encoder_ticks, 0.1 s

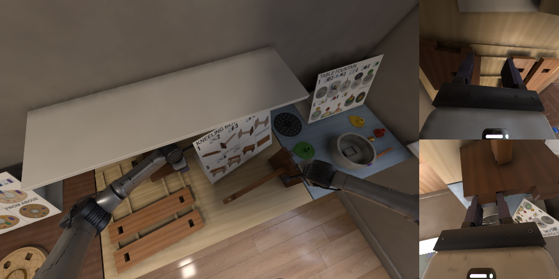R joints 23 73 -66 118 -148 66 -51, 349 -428 177, 23 -23 -94, 93 34 14, 30. L joints 31 25 -59 90 48 -83 -22, 444 103 122, -6 -16 -99, -95 -30 10, 55. Torso joints 605. Base. Head -5 66. Camera 219 -5 891, 41 -3 -91, -9 -100 0
2312,2881,1296,3385,368,2803,1469,30,2402,2334,1378,3073,2589,1109,1801,55,605,0,0,2048,1992,2798

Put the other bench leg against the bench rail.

2312,2881,1296,3383,370,2801,1468,20,2418,2332,1367,2996,2569,1174,1714,55,605,0,0,2048,1992,2798
